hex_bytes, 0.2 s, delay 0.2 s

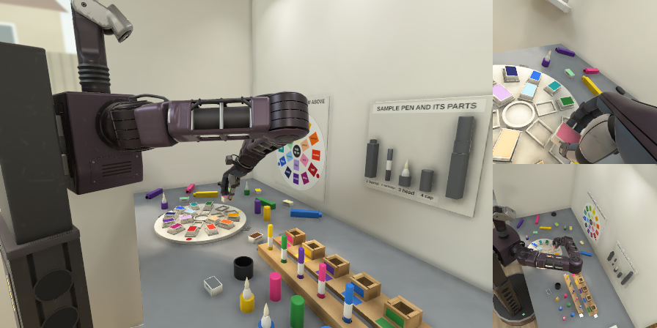R -66 267 806, -16 98 -10, -52 0 85, 19, tips 13 23 105, 20 55 105, 5 55 106, -9 35 47, -18 36 43. Base. Camera 349, 0 19 98, 100 1 0

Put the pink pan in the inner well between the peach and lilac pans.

90580083785D803639F218008008008008008008008008007FD8107FD800800800800800800
